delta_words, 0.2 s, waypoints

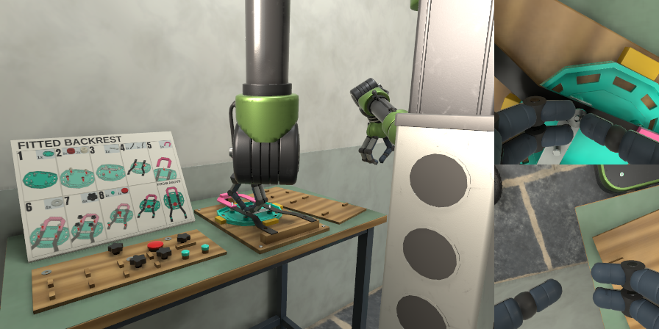R 429 196 1022, 0 100 0, -90 0 -44, 23, tips 0 -20 129, 12 20 131, -12 20 131. L -3 310 881, -5 100 4, -83 -6 56, 4, tips 0 11 129, 12 -10 130, -12 -9 130. Base. Camera 355, 0 19 98, 100 0 0

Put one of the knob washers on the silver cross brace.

R close 1t500500500i500499500m500499500 L right 1 down 2 close 3t500494497i500504498m500503498 B500500500
